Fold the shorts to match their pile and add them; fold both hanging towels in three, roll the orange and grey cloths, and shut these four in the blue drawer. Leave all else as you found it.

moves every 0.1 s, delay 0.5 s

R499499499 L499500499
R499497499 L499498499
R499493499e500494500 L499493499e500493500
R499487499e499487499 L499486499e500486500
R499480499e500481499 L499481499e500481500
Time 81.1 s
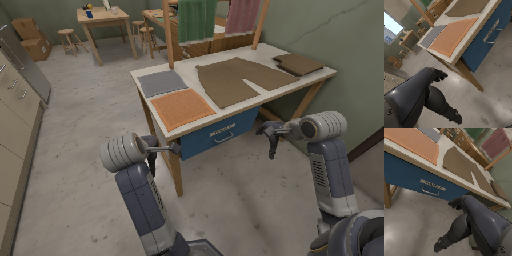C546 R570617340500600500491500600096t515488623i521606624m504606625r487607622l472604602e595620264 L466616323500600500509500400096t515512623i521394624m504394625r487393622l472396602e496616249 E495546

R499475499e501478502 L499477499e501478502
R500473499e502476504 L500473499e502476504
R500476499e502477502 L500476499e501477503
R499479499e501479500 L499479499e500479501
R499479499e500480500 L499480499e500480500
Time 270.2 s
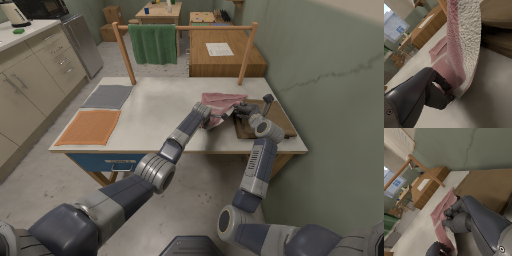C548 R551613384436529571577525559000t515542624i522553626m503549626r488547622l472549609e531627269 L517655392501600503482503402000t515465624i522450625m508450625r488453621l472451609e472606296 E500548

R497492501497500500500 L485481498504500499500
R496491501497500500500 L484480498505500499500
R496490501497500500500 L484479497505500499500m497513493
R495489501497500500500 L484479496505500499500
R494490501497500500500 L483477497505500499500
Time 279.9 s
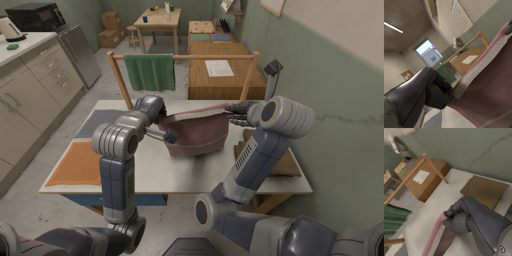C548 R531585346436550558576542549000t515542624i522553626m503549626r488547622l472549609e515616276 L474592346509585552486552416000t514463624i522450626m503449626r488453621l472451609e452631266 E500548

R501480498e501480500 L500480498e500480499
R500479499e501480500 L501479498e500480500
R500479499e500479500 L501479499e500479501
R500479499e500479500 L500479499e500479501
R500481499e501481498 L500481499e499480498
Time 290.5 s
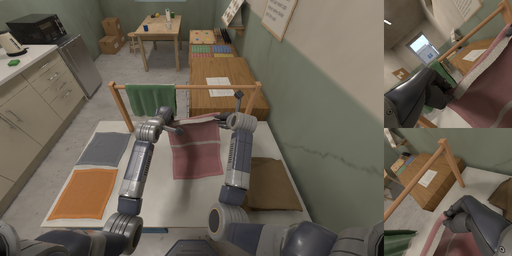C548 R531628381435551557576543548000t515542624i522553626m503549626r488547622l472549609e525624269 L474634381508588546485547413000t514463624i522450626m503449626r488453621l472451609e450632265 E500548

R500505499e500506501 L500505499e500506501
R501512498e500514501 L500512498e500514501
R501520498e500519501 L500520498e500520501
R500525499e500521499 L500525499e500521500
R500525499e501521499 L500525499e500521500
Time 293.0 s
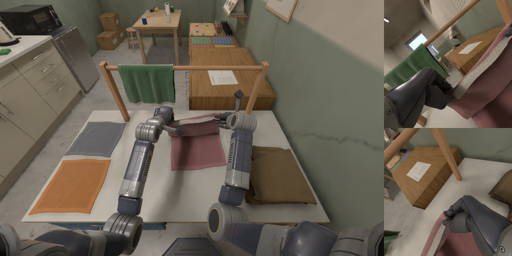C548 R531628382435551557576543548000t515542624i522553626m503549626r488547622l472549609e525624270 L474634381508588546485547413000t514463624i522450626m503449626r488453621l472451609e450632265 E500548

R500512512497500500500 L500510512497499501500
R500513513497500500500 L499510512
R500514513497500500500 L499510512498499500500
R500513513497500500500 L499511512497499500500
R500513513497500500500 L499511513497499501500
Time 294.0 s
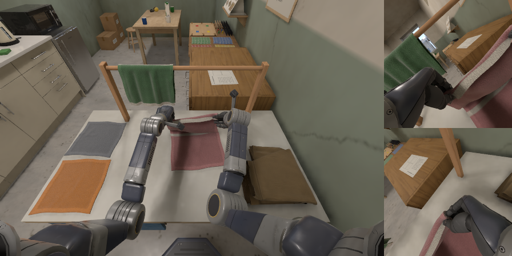C548 R530639393435556552576547544000t515542624i522553626m503549626r488547622l472549609e525619280 L473643392506592539486540409000t514463624i522450626m503449626r488453621l472451609e451627275 E500548

R500504503499500500500 L500503503
R500501500
hold
hold
hold
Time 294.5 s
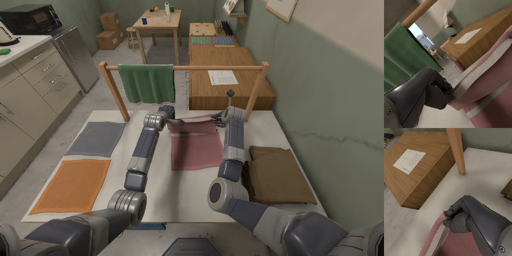C548 R530646399435558549576549542000t515542624i522553626m503549626r488547622l472549609e526615286 L473648398505594534487535407000t514463624i522450626m503449626r488453621l472451609e452624281 E500548

hold
hold
hold
L500499499
hold
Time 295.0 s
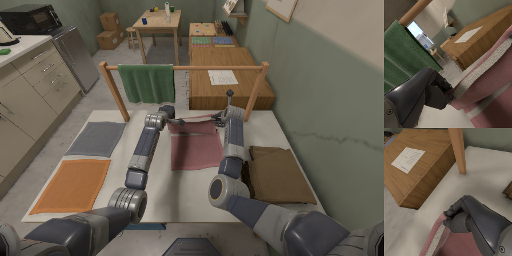C548 R530647400436559549576549542000t515542624i522553626m503549626r488547622l472549609e526614286 L473649399505594534487535407000t514463624i522450626m503449626r488453621l472451609e452624281 E500548

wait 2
R500499508 L499500506
R499499517 L499502512
R499500521 L499502516500499500500
R499501520 L498503516
R499500519 L498503515501499499500
R499499518 L498504514
R500500516 L499504512501499500500
R500501513 L499505511501499500500
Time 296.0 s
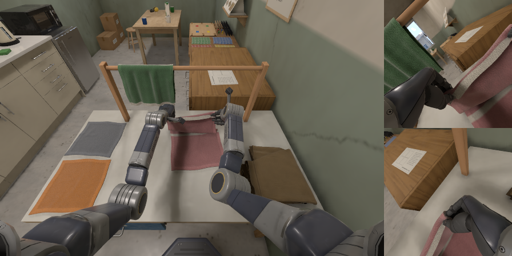C548 R530647406435559549576549542000t515542624i522553626m503549626r488547622l472549609e528610292 L472650404504594534487534407000t514463624i522450626m503449626r488453621l472451609e452621285 E500548

R500502510 L499506508501499500500
R500502507 L499506506501499500500
R500503502 L500508502500499500500
R501504496499501500500 L500508498499498500500
R501506489497500500500 L500509493497498500500
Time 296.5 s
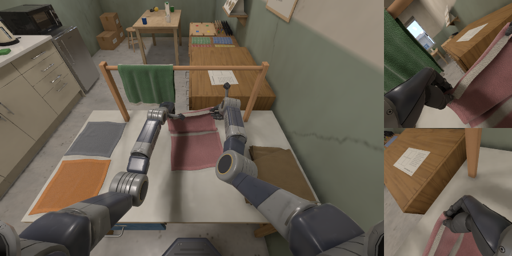C548 R529648416435559549576549542000t515542624i522553626m503549626r488547622l472549609e533601301 L472653411505593535489536407000t514463624i522450626m503449626r488453621l472451609e453615292 E500548

R501507483496500500500 L501510490496499500500
R502509478496500500500 L501511487495499501500
R501511476497500500500 L501511486495498501500
R501512477497500500500 L501510487495498500500
R501511480496500500500 L502510488495499500500
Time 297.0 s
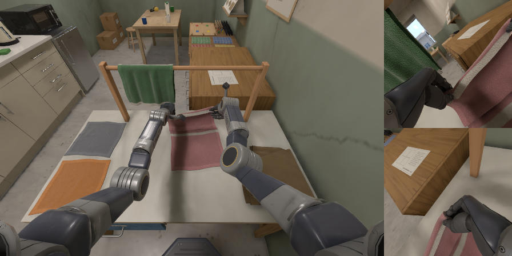C548 R529651416436560547576550540000t515542624i522553626m503549626r488547622l472549609e535600302 L471658412504594533492533406000t514463624i522450626m503449626r488453621l472451609e454614293 E500548

R502511482496500500500 L502509489496500501500
R502511483496500500500 L501509490496500501500
R501510484496500500500 L501509490496499500500
R501509485497500500500 L501509490496499500500
R501510486497500500500 L501508490497500500500
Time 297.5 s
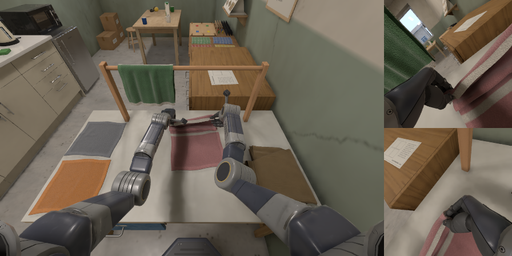C548 R530657406436563544577553537000t515543624i522553626m503549626r488547622l472549609e531608295 L472664406502597525494525403000t513463624i522450626m503449625r488453621l472451609e455616291 E500548

R501510487497500500500 L501507491497500500500
R501509488497500500500 L501506493497499500500
R501508488497500500500 L501505493497499500500
R501507490497500500500 L500505493
R501507491 L500504494498500500500
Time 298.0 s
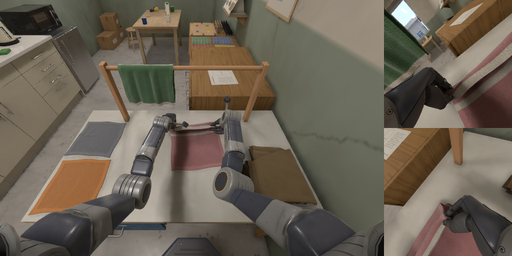C548 R531663398436566540577555533000t515543624i522553626m503549626r488547622l472549609e530613290 L473670401501598518494519402000t513463624i522450626m503449625r488453621l472451609e455618289 E500548

R501504494499500501500
hold
hold
hold
hold
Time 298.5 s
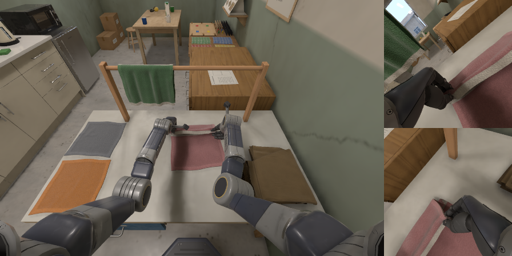C548 R531668392436568536577556530000t515543624i522553626m503549626r488547622l472549609e530615287 L473673398501599514495514401000t513463624i522450626m503450625r488453621l472451609e455619288 E500548

R500494501 L500495499502500500500
R500488504501500499500 L500491500504500500500
R500485506 L499488501505500500500
R499484506501500500500e497491508 L499486501506500500500
R499483507502500500500e497491508 L499485502507500500500
R499482508e498491508 L500484502507500500500
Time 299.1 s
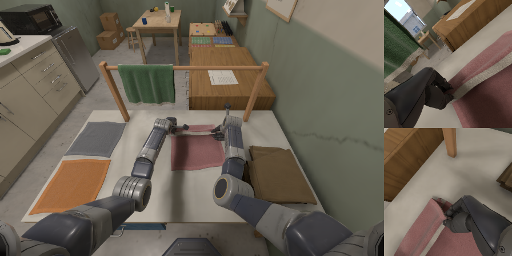C548 R531668392435567536576557530000t515543624i522553626m503549626r488547622l472549609e530615287 L473672398501599514495514401000t513463624i522450626m503450625r488453621l472451609e455619288 E500548

R500481508502500500500 L500483503507501499500
R500480509 L499483503508501499500
R499479510502500500500 L498482504508500500500
R499478510502500500500 L499481504508500500500
R499479510502500500500 L500481504508500500500
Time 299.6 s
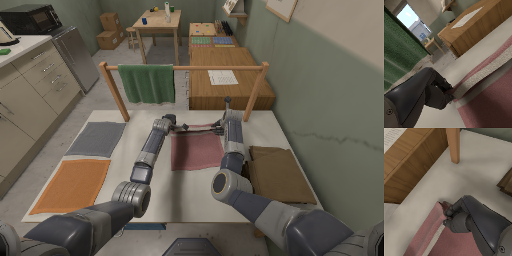C548 R531659397436567538577556532000t515543624i522553626m503549626r488547622l472549609e528612290 L473665400501597526495526403000t513463624i522450626m503449625r488453621l472451609e455622284 E500548

R499479511502500500500 L499481505508500500500
R499479511502500500500 L499482506507500499500
R500479511 L499481506506500499500
R500479511502500500500 L499481506505500500500
R500480510 L499482507505500500500
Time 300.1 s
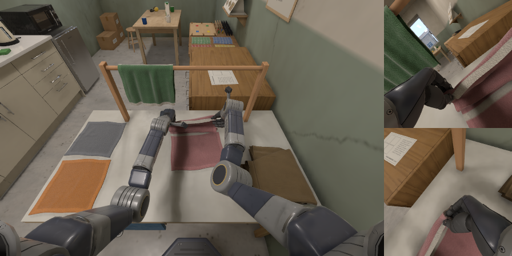C548 R531648403436565540577555534000t515543624i522553626m503549626r488547622l472549609e528607295 L472655403502592540494540408000t513463624i522450626m503449626r488453621l472451609e454623282 E500548

R499482510501500500500 L499483507505500500500
R499482510502500500500 L499484506505500500500
R500483509 L499484506505500499500
R500485508501500500500 L499485505504500499500
R500486507501500500500 L499488505503500500500
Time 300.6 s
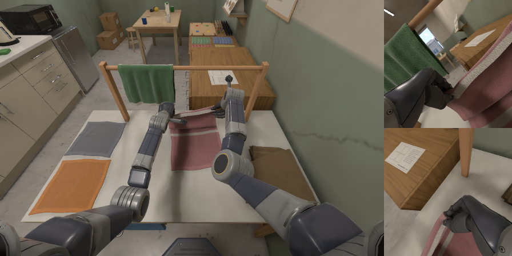C548 R530637409436564542577553535000t515543624i522553626m503548626r488547622l472549609e529600300 L472646407503587549494550413000t513463624i522450626m503449626r488453621l472451609e454623283 E500548

R500488506501500500500 L500490504503500500500
L500494502
L500497499
R500499498
hold
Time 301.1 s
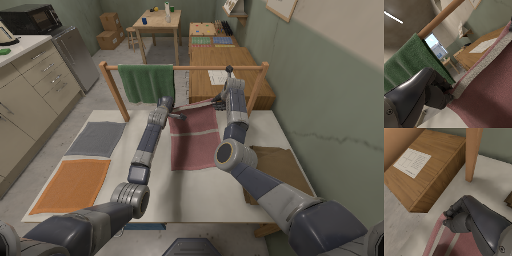C548 R530629415436563543577553537000t515543624i522553626m503548626r488547622l472549609e531594305 L471638411504583556495556417000t513463623i522450626m503449626r488453621l472451609e454621285 E500548

L500499499
hold
hold
hold
hold
hold
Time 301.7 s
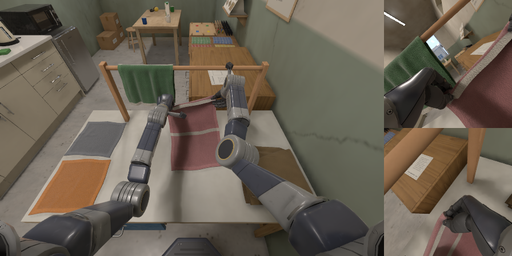C548 R530628416436563544577552537000t515543624i522553626m503548626r488547622l472549609e531592305 L471637412504582557495557418000t513463623i522450626m503449626r488453621l472451609e454621285 E500548

R500503501501500500500 L500502501501500500500
R500507504502500500500 L499506504502500500500
R500509506503500500500 L499509506502500500500
R500510506503500500500 L499510507503500500500
R500512506503500500500 L499511508503500500500
R500512507504500500500 L499512508503500500500
R500512508504500500500 L499511508503500499500
R500513508504500500500 L498512508503500500500
R500513508504500500500 L498512509503500500500
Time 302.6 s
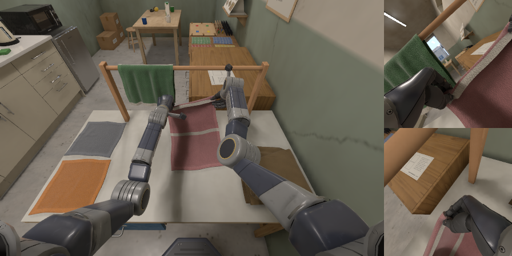C548 R529631419436562545577551539000t515543624i522553626m503548626r488547622l472549609e533592306 L471640415504581559495559420000t513463623i522450626m503449626r488453621l472451609e455620287 E500548

R499512507504500500500 L499512508503501500500
R500508503 L497511507
L498509506502500500500
L500504502
R500498495501500500500
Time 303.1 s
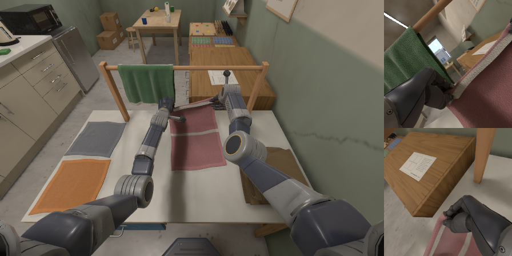C548 R529639424436559549577549542000t515543624i522553626m503548626r488547622l472549609e539589309 L471647420504577563495564423000t513463623i522450626m503449626r488453621l472451609e459615291 E500548

hold
L499498498
hold
hold
hold
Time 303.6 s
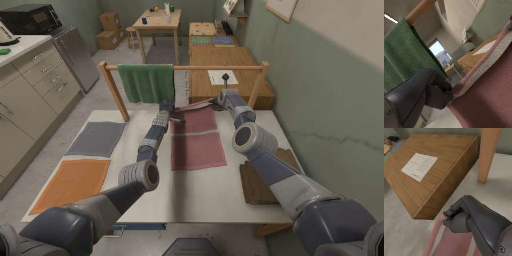C548 R529642427436557551577547543000t515543624i522553626m503548626r488547622l472549609e542587310 L470652424504575566494566425000t513463623i522450626m503449626r488453621l472451609e461609296 E500548

hold
L499497497
L499497496
hold
hold
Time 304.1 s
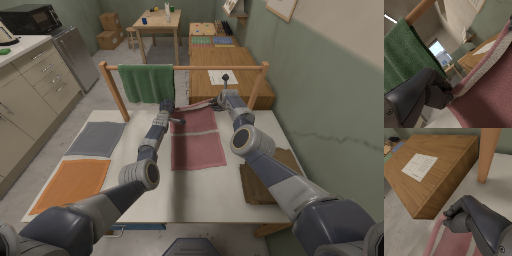C548 R529642427436557551577547544000t515543624i522553626m503548626r488547622l472549609e542587310 L470652424504575566494566425000t513463623i522450626m503449626r488453621l472451609e461609296 E500548

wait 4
R501500494499500501500 L500500495
R502503490 L500503492498499500500
R502505487498500500500 L501504490497499500500
R502506486 L501504489498499500500
R502505487498500500500 L501506488497499500500
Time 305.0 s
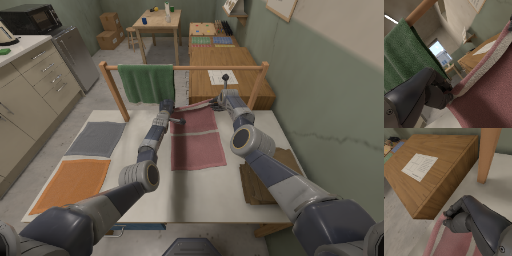C548 R529642427436557551577547544000t515543624i522553626m503548626r488547622l472549609e542587310 L470651424504575566494566425000t513463623i522450626m503449626r488453621l472451609e461610296 E500548

R502507486497500500500 L502506488496498500500
R503507486497501500500 L502506488496498500500
R502508485497500500500 L501506487496499500500
R502508484496500500500 L500507487496499500500
R501509484496500500500 L501507487495499500500
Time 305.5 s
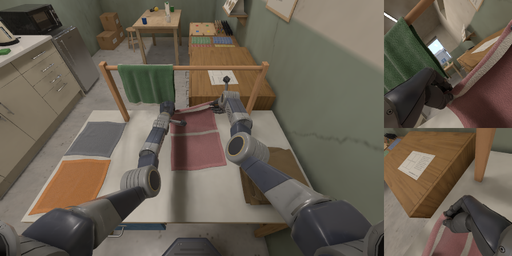C548 R530645422435558549576549542000t515543624i522553626m503548626r488547622l472549609e537595306 L471654420503577563496563423000t513463623i522450626m503449626r488453621l472451609e463614291 E500548

R502509484496500500500 L501507486493498500500
R502509484495500500500 L501506485493498500500
R502509484495500500500 L502507485493499500500
R502510484495500500500 L501508486493499500500
R501510484495500500500 L501507487494499500500
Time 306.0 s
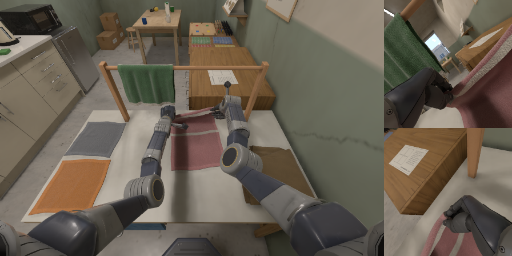C548 R531650415436561546576552538000t515543624i522553626m503548626r488547622l472549609e534601301 L472659414502582557498557418000t513463623i522450626m503449626r488453621l472451609e466617286 E500548

R501510485495500500500 L501508487494499500500
R501510486496500500500 L501508488493499500500
R501511486496500500500e498502498 L501507489493499500500
R501510487495500500500 L501507489493499500500
R501510487495500500500 L501507489493499500500t508458476
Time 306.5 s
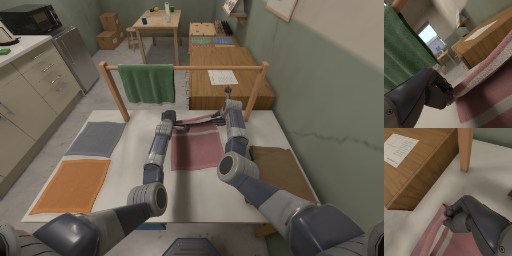C548 R532655407436565540577555534000t515543624i522553626m503549626r488547622l472549609e533605298 L473663407501589546500546411000t513463623i522450626m503449626r488453621l472451609e468620282 E500548

R502510488496500500500 L501508490493499500500
R501510489497500500500 L501508491494499500500
R501509490497500500500 L501506492495499500500m502514492
R501508490497500500500 L501506492495499500500
R501507491497500500500 L501505493495499500500
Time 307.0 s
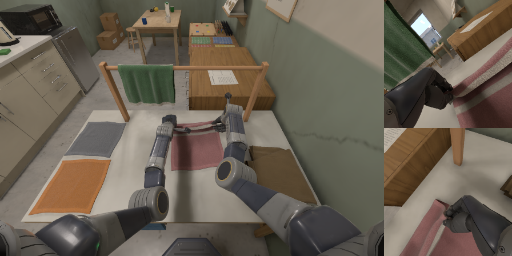C548 R532662400436568534576558529000t515543624i522553626m503549626r488547622l472549609e531608296 L473668400500594534502534406000t513463624i522450626m503449626r488453621l472451609e469621280 E500548

R500506493497500500500 L501504494496499500500
R500504495 L500502497
L500500498499500500500
hold
R500498499
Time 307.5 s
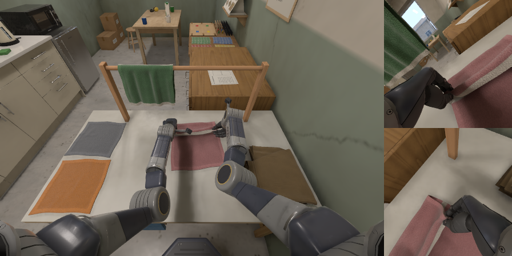C548 R533667395436570530576559525000t515543624i522553626m503549626r488547622l472549609e532610294 L474673396499597524503524403000t514463624i522450626m505449626r488453621l472451609e470620281 E500548

hold
hold
L500500500
L500500501
hold
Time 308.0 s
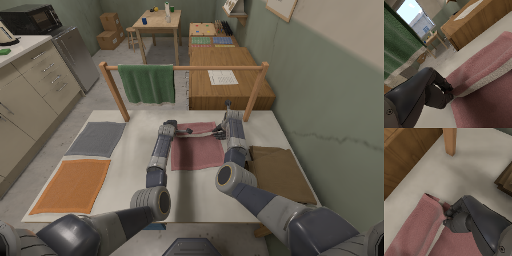C548 R533669393436571529576560524000t515543624i522553626m503549626r488547622l472549609e532610294 L474674395499598521504521402000t514463624i522450626m505449626r488453621l472451609e470620281 E500548

hold
hold
hold
R500504499497500500500 L500504499496500499500
R500508499493500500500 L500508499491500499500
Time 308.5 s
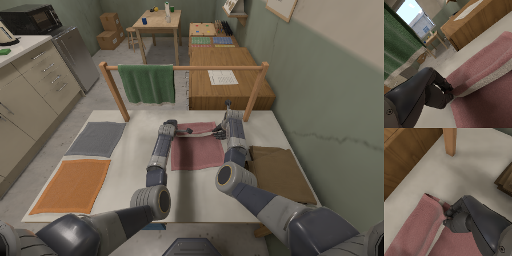C548 R533669393436571529576560524000t515543624i522553626m503549626r488547622l472549609e532610294 L474674395499598521504521402000t514463624i522450626m505449626r488453621l472451609e470620281 E500548

R500509499492500500500 L500509500490500500500
R500508498493500500500 L500509501490500500500
R499504498495500500500 L500505499
R500500498 L500501498498500500500
hold
L499499498
hold
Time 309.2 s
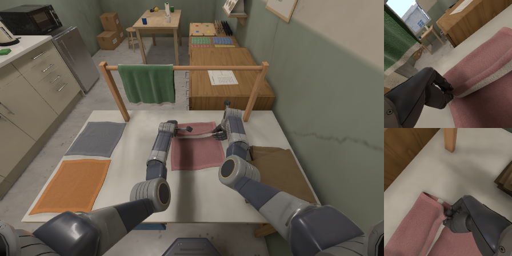C548 R533673393435573522576562518000t515543624i522553626m503549626r488547622l472549609e536605299 L475678395500600509504509400000t514463624i522450626m505449626r488453621l472451609e469614289 E500548

hold
hold
hold
L500500498
hold
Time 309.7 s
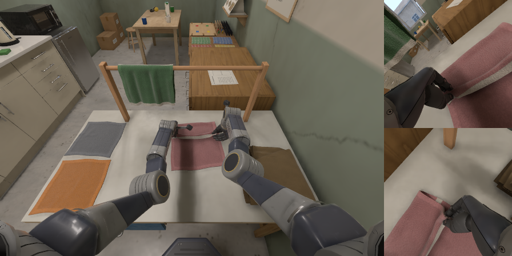C548 R533673393436574520576562516000t515543624i522553626m503549626r488547622l472549609e537604300 L474679395500600505504505400000t514463624i522450626m505449626r488453621l472451609e469614289 E500548

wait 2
R500499498t506538477i497476488m502489493r500502500l500502501 L499499497t506463480i496522489m500511494r499497501l499497501
R500499497t503518491i498491495m501500497r500508500l499508501 L499499496t503485494i498502498m499495499r498485502l497487502
Rt501493499i499507499m501513499r499517500l500517501 L500500495t502513500i500477501m499481500r499476501l498474502
R501499497t500483500i499515500m500514500r500515500l501514500 L500500495t502525501i500470500m501475501r500474500l500473500
R501499497t500480501i499512498m500516499r501508499l501512500 L500499496t502530501i499470498m501479499r501483499
R501499497i500509499m500511500r500507500l501507499 L500498497t500519500i498480497m501485499r501489499l501490499
R500499497t500495501i500502500m500505500r500505500 L500499496t500506500i499494499r501493499l502494499
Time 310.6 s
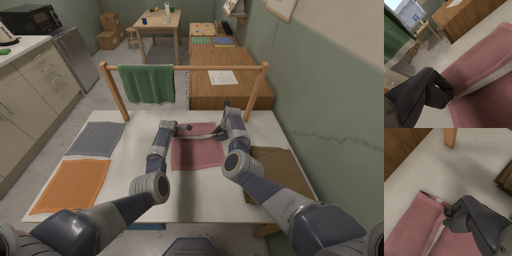C548 R533673393436574520576562516000t515543624i522554626m504550626r488549622l472551610e536604300 L474679395500600505504505400000t513463624i522449626m503448626r487449622l471447610e469614289 E500548

R500498497m500500501 L499499496i500502500m500496500
R500498497t500502500 L500498496i501504501
R501499497i500499500m500499500 L500498496t500499500
L500499495
R501499497 L500499495
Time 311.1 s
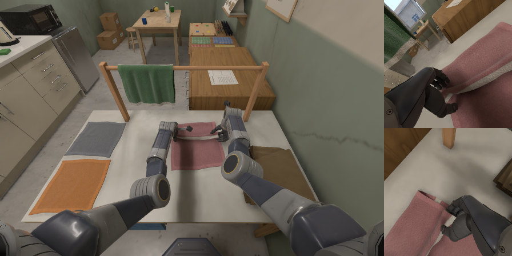C548 R534673392436574520576562516028t515525624i521568625m504568625r487566622l473569609e536605299 L475679393500600505504505400056t515489624i520415624m504420625r487421622l471419610e470616287 E500548

L500499496
R500499497 L500499496
R501499497 L500499496
L500499496
R501499497 L500499496
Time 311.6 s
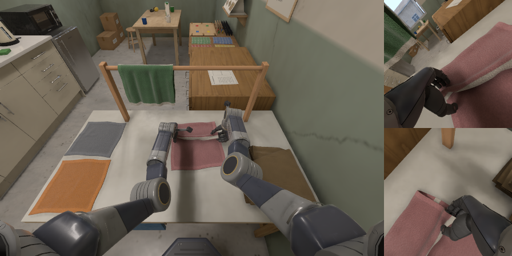C548 R534673391435574520576562516025t515527624i521567626m504567625r487568622l473569609e536606299 L475679391500600505504505400053t515488624i521419625m504419625r488418622l472417609e470617285 E500548

L500499496
R501499497 L500499496
L500499496
hold
L499499498
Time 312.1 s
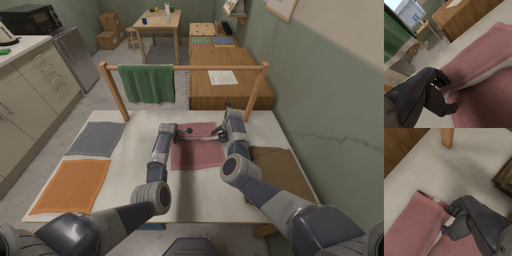C548 R534673391436574520576562516025t515527624i521567626m504567625r487568622l473569609e535606298 L475679390500600505504505400053t515488624i521419625m504419625r488418622l472417609e470618283 E500548

hold
hold
hold
R507499498 L500497498
R514499497 L501494497
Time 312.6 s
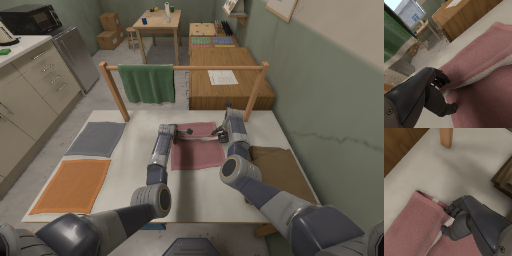C548 R535673390436574520576562516025t515527624i521567626m504567625r487568622l473569609e535607298 L475679389500600505504505400053t515488624i521419625m504419625r488418622l472417609e470619282 E500548

R518499496 L501492496
R519499496 L501491494
R517498495 L502489493
R515497494 L502488491501500500500
R511493493 L502487489
R509487492 L501487486501500500500
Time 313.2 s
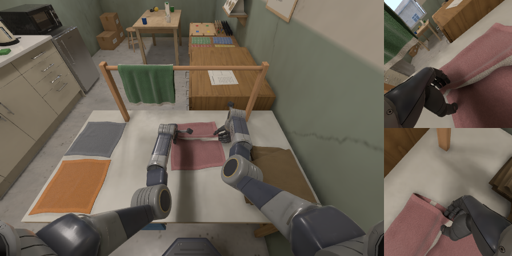C548 R541673390435574520576562516025t515527624i521567626m504567625r487568622l473569609e537607297 L475676388500600505504505400053t515488624i521419625m504419625r488418622l472417609e471619281 E500548

R506482491 L502486485502499500500
R505480491 L502487483
R502480492 L502488484
R500482493 L501489486501500500500
R499489495 L500494491
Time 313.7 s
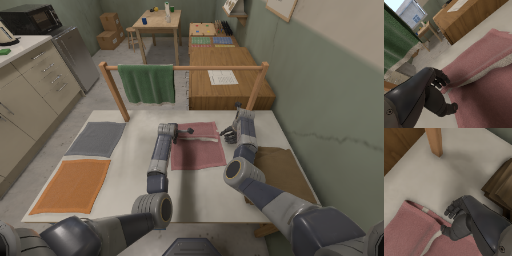C548 R547670387435574520576562516025t515527624i521567626m504567625r487568622l473569609e538609296 L476670383500600507504507400053t515488624i521419625m504419625r488418622l472417609e471623275 E500548

hold
hold
L500499500
hold
hold
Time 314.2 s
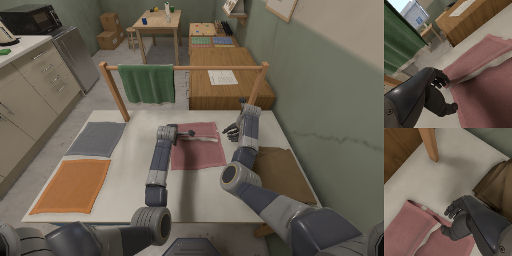C548 R549661384436574520576562516025t515527624i521567626m504567625r487568622l473569609e535611294 L477665376500600509505509401053t515488624i521419625m504419625r488418622l472417609e471627268 E500548

hold
L500499499
R500499499
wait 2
L500499507t500508500i500492500m500492500r500492500l500493499
L499500515499500500500
